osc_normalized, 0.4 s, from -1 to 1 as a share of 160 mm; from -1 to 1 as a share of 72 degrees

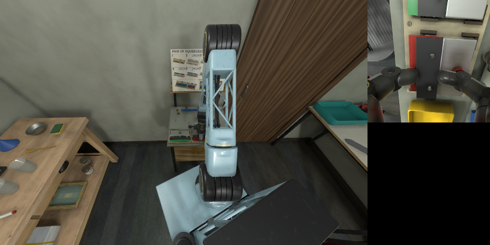R 465 -197 39, -4 3 -100, 92 -40 -4, 28, tips 0 -28 158, 30 95 176, 0 23 160, -30 94 176. Camera 9 170 935, 57 -27 -78, -43 -90 0

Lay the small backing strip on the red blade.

[0.000, 0.000, 0.000, 0.000, 0.000, 0.000, 0.53, 0.000, -0.032, 0.002, 0.000, 0.000, 0.000, 0.000, 0.039, 0.002, 0.000, 0.000, 0.000]
